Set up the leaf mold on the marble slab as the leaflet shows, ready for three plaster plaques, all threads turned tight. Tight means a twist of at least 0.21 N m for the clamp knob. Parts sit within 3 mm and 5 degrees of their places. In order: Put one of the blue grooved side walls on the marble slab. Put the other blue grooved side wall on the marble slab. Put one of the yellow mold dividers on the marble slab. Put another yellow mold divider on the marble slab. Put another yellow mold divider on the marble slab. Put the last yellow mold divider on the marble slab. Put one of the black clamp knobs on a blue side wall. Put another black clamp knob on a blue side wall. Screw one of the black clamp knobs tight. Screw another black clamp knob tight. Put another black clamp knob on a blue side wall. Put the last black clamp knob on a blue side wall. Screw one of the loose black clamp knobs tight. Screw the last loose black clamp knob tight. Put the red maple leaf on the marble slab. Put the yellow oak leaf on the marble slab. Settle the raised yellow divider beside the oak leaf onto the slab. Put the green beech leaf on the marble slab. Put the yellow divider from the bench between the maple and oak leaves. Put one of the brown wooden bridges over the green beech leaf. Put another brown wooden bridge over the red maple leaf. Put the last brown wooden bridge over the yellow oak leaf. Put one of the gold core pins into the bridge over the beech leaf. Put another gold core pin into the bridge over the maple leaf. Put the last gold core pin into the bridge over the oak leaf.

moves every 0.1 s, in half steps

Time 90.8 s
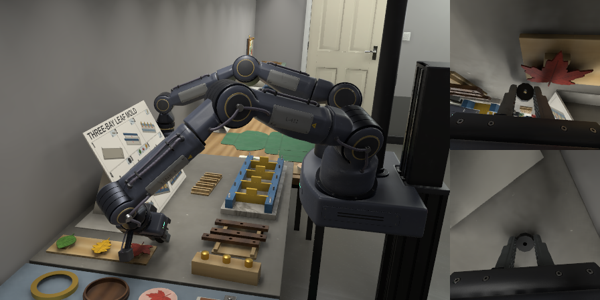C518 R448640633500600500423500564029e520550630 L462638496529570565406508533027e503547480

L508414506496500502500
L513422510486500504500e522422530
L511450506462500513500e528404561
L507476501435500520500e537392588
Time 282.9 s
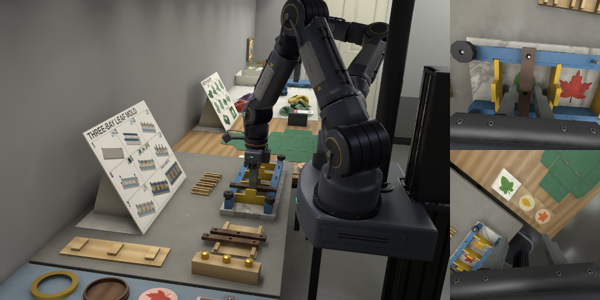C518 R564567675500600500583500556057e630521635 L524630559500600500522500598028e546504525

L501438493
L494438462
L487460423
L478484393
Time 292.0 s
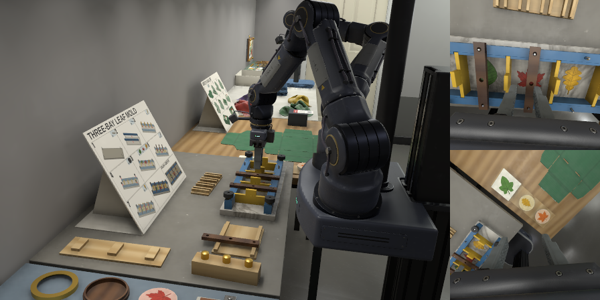C518 R564567675500600500583500556057e630520635 L528620578500600500522500598028e554506531

L479486381
L475494368
L474500365500500500500
L474502365
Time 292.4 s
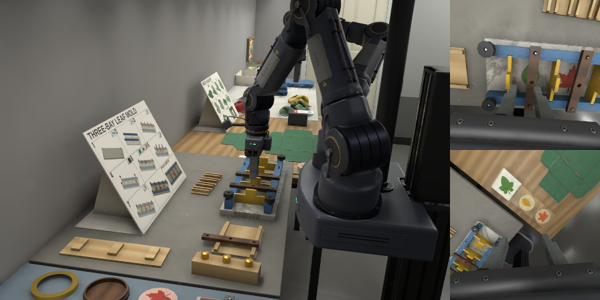C518 R564567675500600500583500556057e630520635 L523619556500600500522500598028e550497516

L474502362
L476500366
L474500365
L474502362
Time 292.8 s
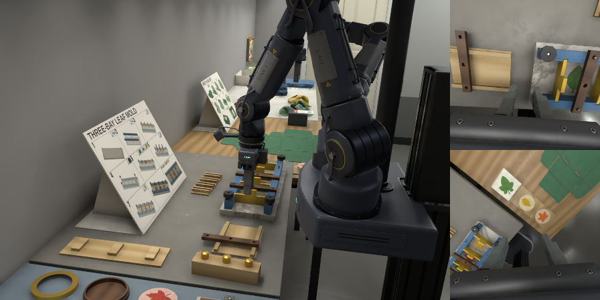C518 R564567675500600500583500556057e630520635 L517619525500600501522499598028e544492500

L474502365
L474502365
L477510377
L480524400
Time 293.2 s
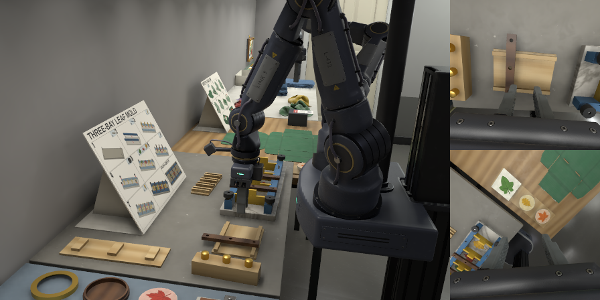C518 R564567675500600500583500556057e630520635 L512620501500600501522499598028e541491483

L487538436
L492546465
L497532488500502500500
L501512496
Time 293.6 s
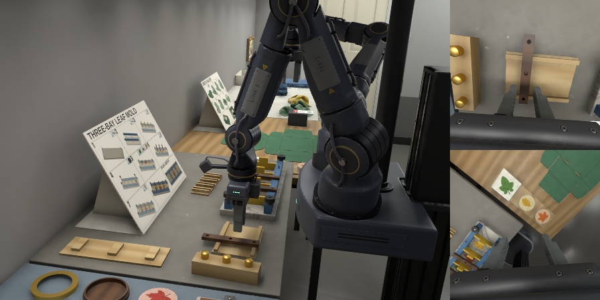C518 R564567675500600500583500556057e630521635 L510628493500600501523499597028e532495482

hold
hold
L501520498
L500540500
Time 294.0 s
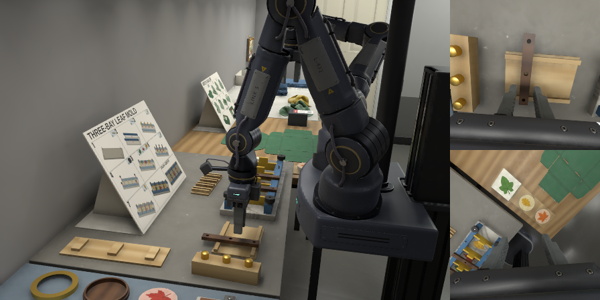C518 R564567675500600500583500556057e630520635 L510631492500600500523500597028e531496482

L498550499
L498544499
L502528497
hold
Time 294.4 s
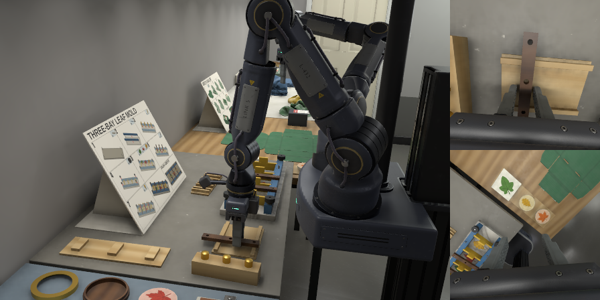C518 R564567675500600500583500556057e630520635 L510638493500600500523500597028e521502487

hold
L501498498500500500472
hold
hold
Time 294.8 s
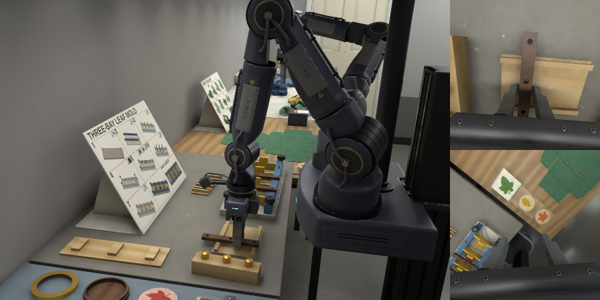C518 R564567675500600500583500556057e630520635 L510638493500600500523500597028e521502487

hold
hold
hold
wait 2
L501466498
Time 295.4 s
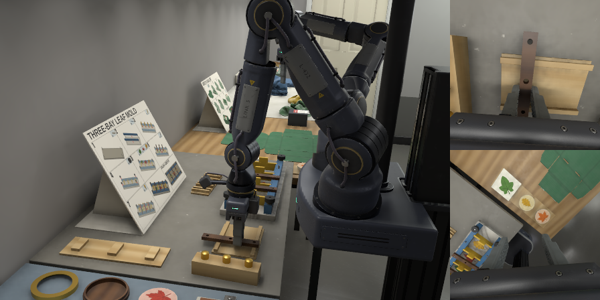C518 R564567675500600500583500556057e630520635 L510638493500600500523500597019e521502487

L502436501500502500500
L505422517499510502500
L508434532500524500500
L509452556500550500500
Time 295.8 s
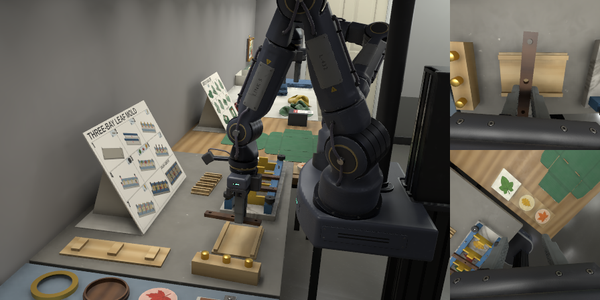C518 R564567675500600500583500556057e630520635 L511625496500600500530500595019e536493482

L512476576500572500500
L515492591500584500500
L515498594500586500500
L515498594501584498500
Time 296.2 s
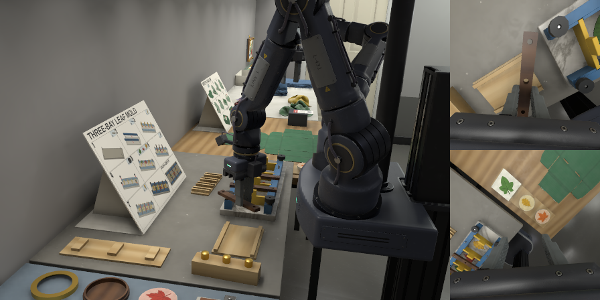C518 R564567675500600500583500556057e630520635 L514622513500600499576501565019e537493487

L517500595501586498500
L518500596503586500500e485516544
L517500595502586501500
L517498598502586501500
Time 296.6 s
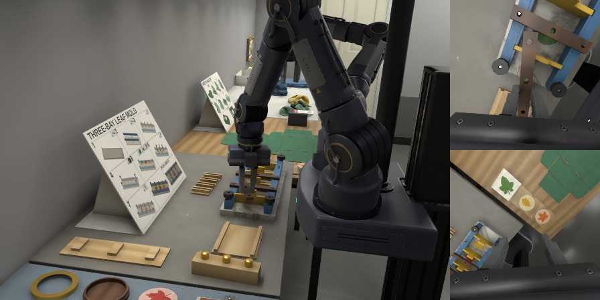C518 R564567675500600500583500556057e630521635 L517622533500600500600500510019e534496496

L517498598500586500500
L517500601501584498500
L517500608501584498500
L519500617503586500500
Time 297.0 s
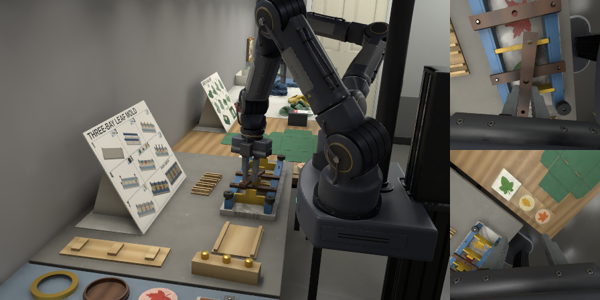C518 R564567675500600500583500556057e630520635 L521622558500600499583499445019e528502506

L521498624502586501500
L521498624502586501500
L521498624500584500500
L520500626500586500500
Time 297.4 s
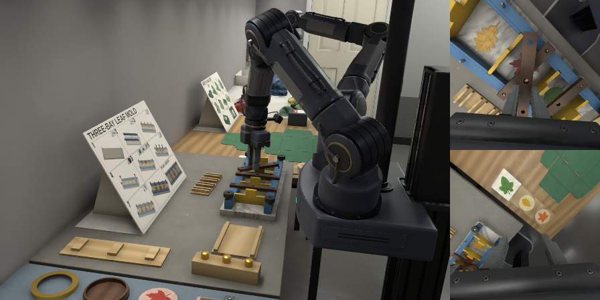C518 R564567675500600500583500556057e630520635 L525621584500600499537499407019e524513520

L520500623502584501500
L519500612503580500500
L518504593503572500500
L512514566503548500500
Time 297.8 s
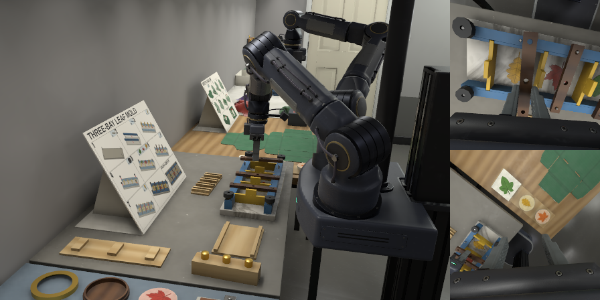C518 R564567675500600500583500556057e630520635 L529622605500600499484500401019e524527534

L509520540502524501500
L504514518
hold
hold
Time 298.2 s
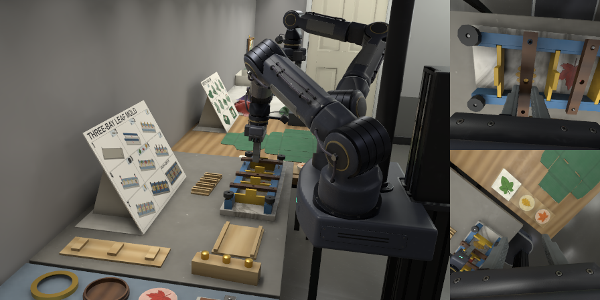C518 R564567675500600500583500556057e630520635 L530625609500600500478500402019e525532539

hold
L500500497
L500502497
L502504497
L502506497
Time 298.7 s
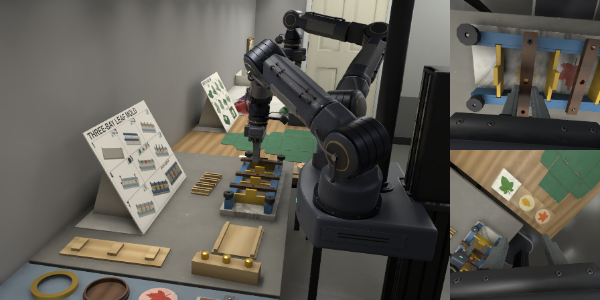C518 R564567675500600500583500556057e630520635 L530626609500600500479500402019e525532539

L502508497
L501508498
L501508498
L501508498
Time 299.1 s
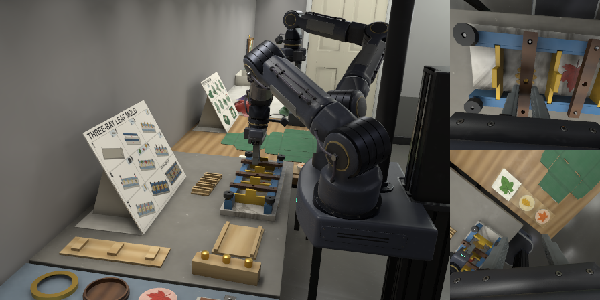C518 R564567675500600500583500556057e630520635 L530628609500600500479500402019e525533539

L501508496
L501508496
hold
L501502498
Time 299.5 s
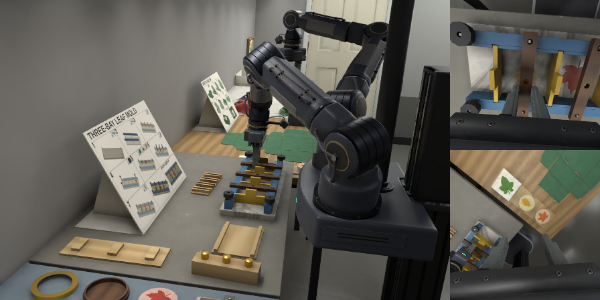C518 R564567675500600500583500556057e630520635 L530629609500600500479500402019e525534540

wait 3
L501498498500500500510
L501498498500500500509
hold
hold
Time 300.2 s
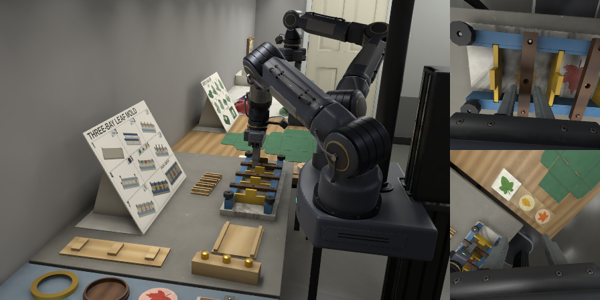C518 R564567675500600500583500556057e630520635 L530629609500600500479500402028e525534540

L502498497
hold
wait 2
L501466498
L499436492
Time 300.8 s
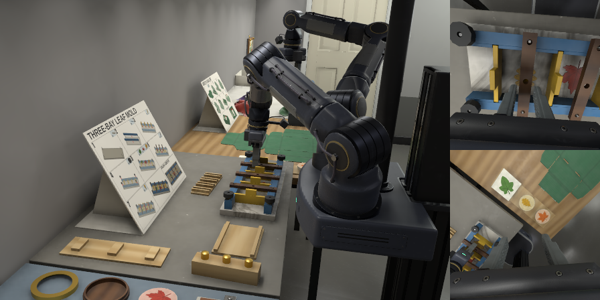C518 R564567675500600500583500556057e630520635 L530629609500600500479500402028e525533539

L491436460500488500500
L483462422500476500500
L473482392500466500500
L469492378500462500504
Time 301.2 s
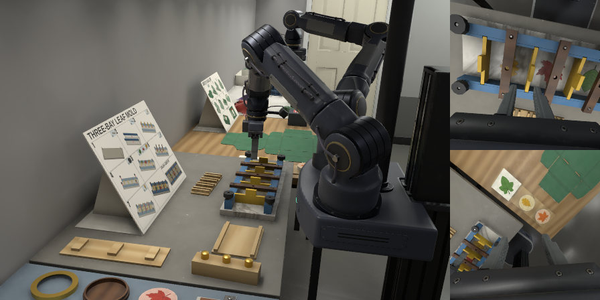C518 R564567675500600500583500556057e630520635 L526618596500600500493500400028e522521528

L468500373500460500500
L468502370500460500500
L468500370498462499500
L468500373498462499500
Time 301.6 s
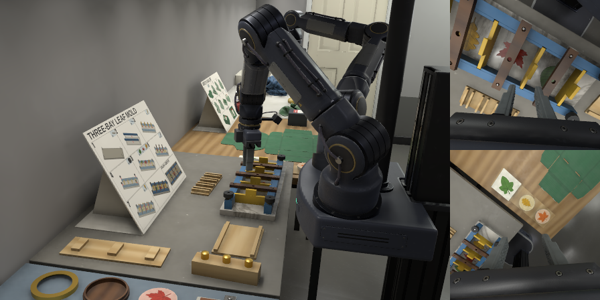C518 R564567675500600500583500556057e630520635 L520619573500600500518501402032e520510509

L469500375500462500500
L468500373500460500500
L468500373500460500500
L470500374498460499500
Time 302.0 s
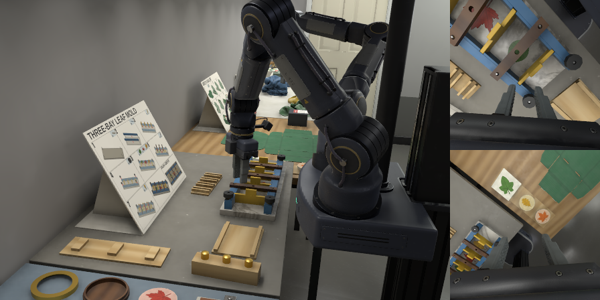C518 R564567675500600500583500556057e630521635 L512619545500600501547501412032e521503491

L468500373498460499500
L468500373499462502500
L468500373499462502500
L468500373500460500500
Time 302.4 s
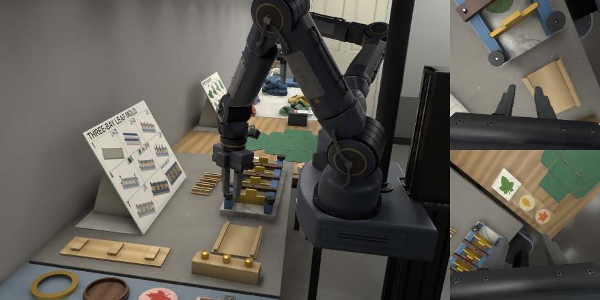C518 R564567675500600500583500556057e630521635 L506619522500600500567501426032e525499474

L468500373500460500500
L468500373500460500500
L467500374498462499500
L467502371498460499500
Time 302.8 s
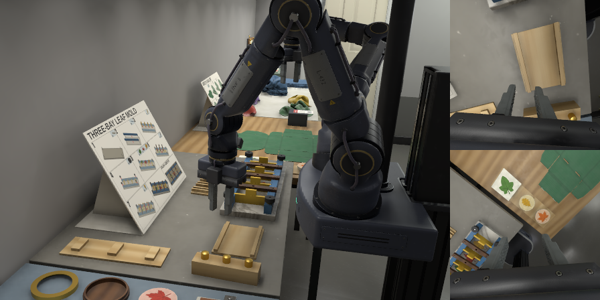C518 R564567675500600500583500556057e630521635 L497619493500600501587500451032e531498460

L469502375499460502500
L469504381499462502500
L478512409500472500500
L485520435500482500500
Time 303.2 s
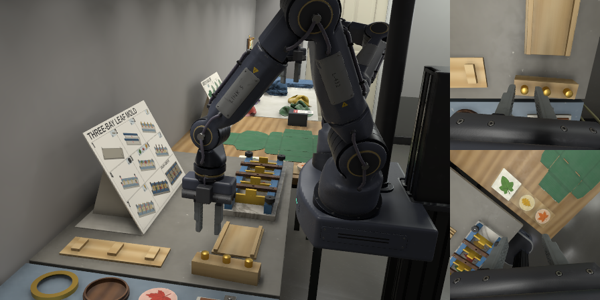C518 R564567675500600500583500556057e630521635 L491621470500600501597500475032e534499452

L494516469
L497504490497498500500
hold
hold
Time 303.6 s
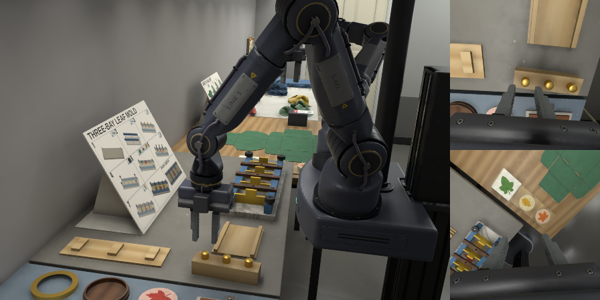C518 R564567675500600500583500556057e630521635 L490622467500600500598500478032e532500452

hold
hold
L503500500
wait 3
L501520498
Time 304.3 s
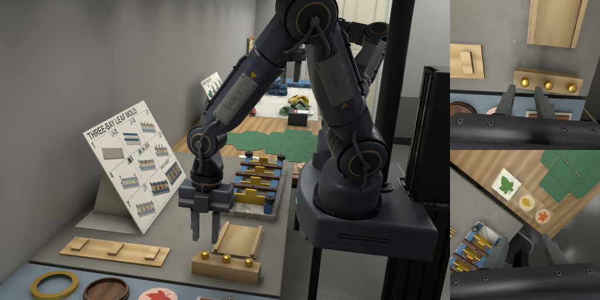C518 R564567675500600500583500556057e630521635 L490623467500600500598500478032e532500452

L501540498
L503550500
L503544500e461522510
L503528500502500501500e477512510
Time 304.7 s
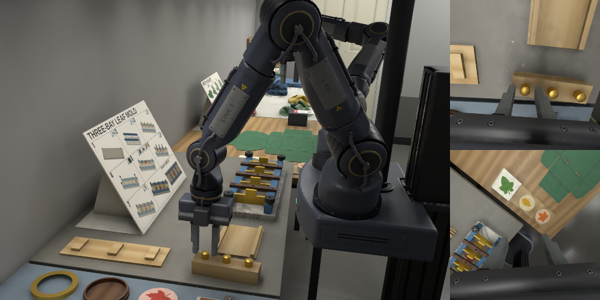C518 R564567675500600500583500556057e630521635 L490630467500600500598500478032e525504453

L501510498
hold
L501496498500500500468
L501498498
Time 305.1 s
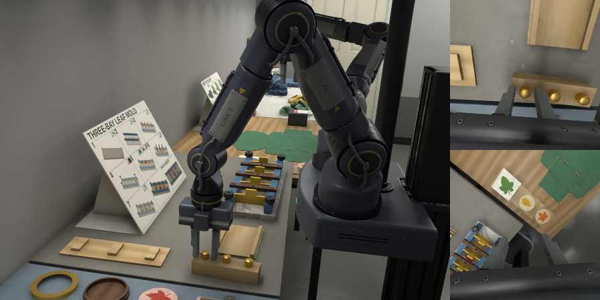C518 R564567675500600500583500556057e630521635 L490633467500600500598500478032e524505454

hold
hold
hold
hold
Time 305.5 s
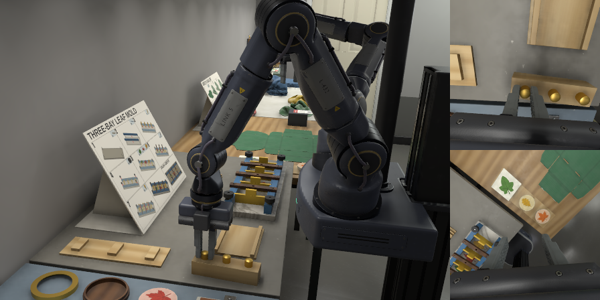C518 R564567675500600500583500556057e630521635 L490633467500600500598500478017e524505454

hold
hold
L501466498
L502432501
L507414511500502500500
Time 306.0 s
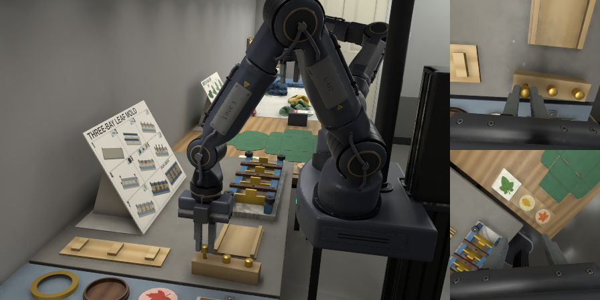C518 R564567675500600500583500556057e630521635 L490627467500600500598500478017e529501453

L512416527500506500500
L524440563500522500500
L536470600500538500500
L544490622500548500500
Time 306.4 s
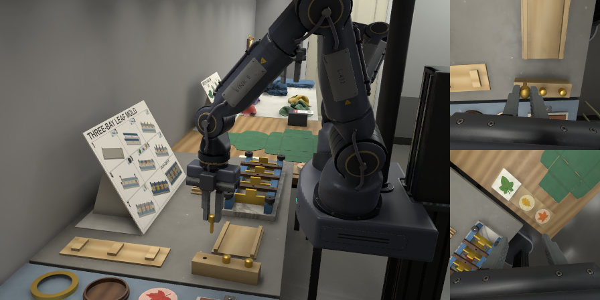C518 R564567675500600500583500556057e630521635 L494614476499600500595500468017e539495455

L545498623501548498500
L546500626501546498500
L545500623501544498500
L546498626502546501500
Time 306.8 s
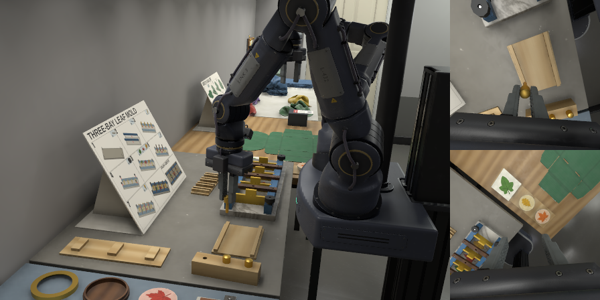C518 R564567675500600500583500556057e630521635 L503614501500600499579500439017e534496464

L546498626502546501500
L544498624501546498500
L544500622501546498500
L544500622503546500500
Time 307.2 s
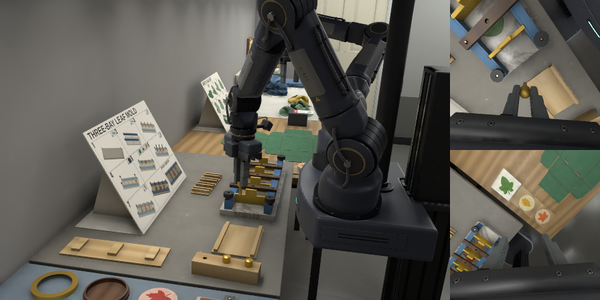C518 R564567675500600500583500556057e630521635 L513614530500600499552499414017e527498479

L545500620502546501500
L541502612500544500500
L537506598500540500500
L527518570503526500500
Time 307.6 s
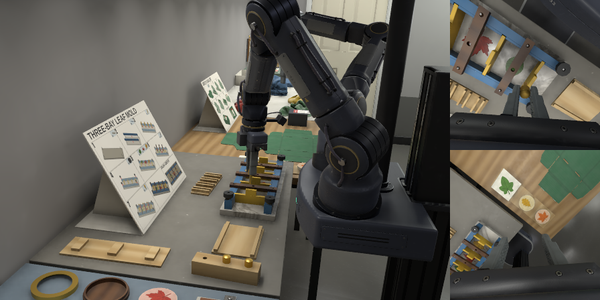C518 R564567675500600500583500556057e630521635 L521614551500600499526499403017e522503496

L516526541503512500500
L507520513
L503508502
hold
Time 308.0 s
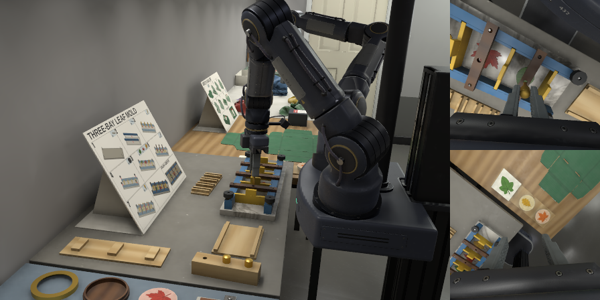C518 R564567675500600500583500556057e630520635 L524619559500600500518500402017e521506502

hold
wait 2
L501498496
hold
L500498497
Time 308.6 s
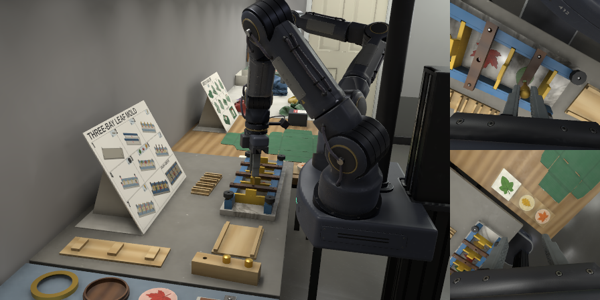C518 R564567675500600500583500556057e630521635 L524618559500600500518500402017e521506502

hold
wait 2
L502500497
L502502497
L502506497
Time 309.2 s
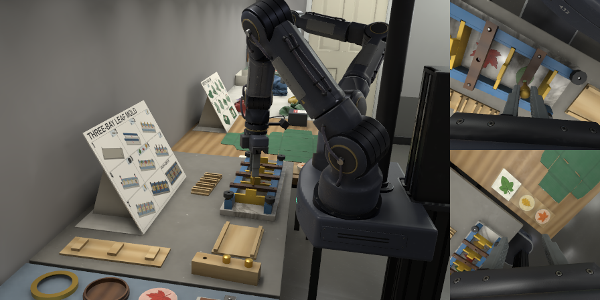C518 R564567675500600500583500556057e630521635 L524619559500600500518500402017e521506502

L503510500
L503510500
L501510498
L501510496
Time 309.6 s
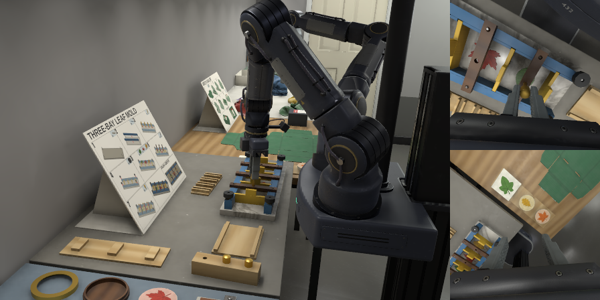C518 R564567675500600500583500556057e630521635 L524621559500600500518500402017e520507503

L502510497
L501510498
L501510498
L501510498
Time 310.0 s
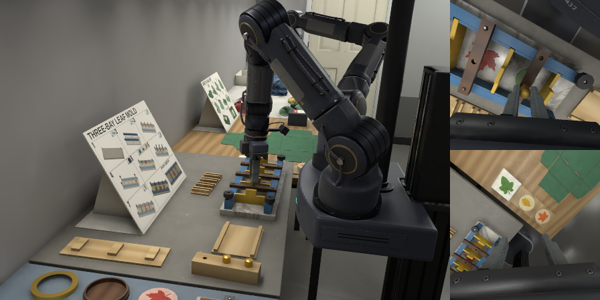C518 R564567675500600500583500556057e630521635 L524623559500600500518500402017e520508505

L502510497
L502508497
L502508497
L501510498
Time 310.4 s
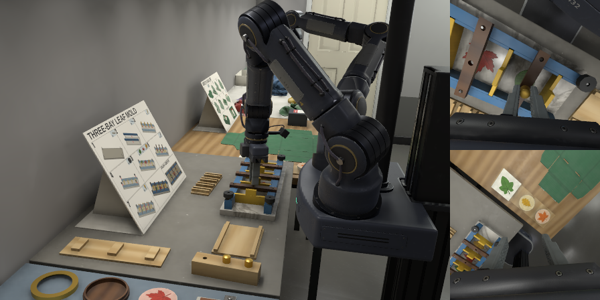C518 R564567675500600500583500556057e630521635 L524626559500600500518500402017e519509506

L501510498
hold
hold
hold
L500500497500500500510
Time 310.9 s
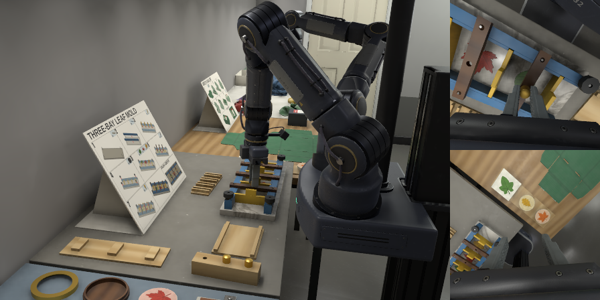C518 R564567675500600500583500556057e630521635 L524627559500600500518500402017e519510507

L500500497500500500509
hold
hold
hold
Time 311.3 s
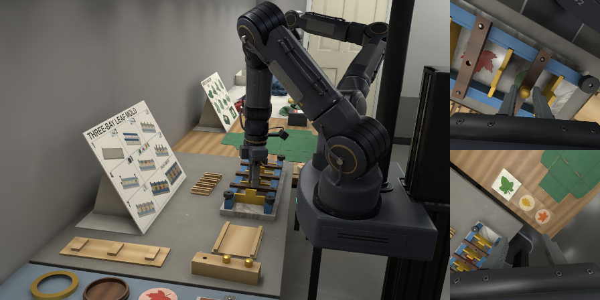C518 R564567675500600500583500556057e630521635 L524627559500600500518500402026e519510507

hold
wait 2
L502464497
L502434491500498500500
L494438457502486501500
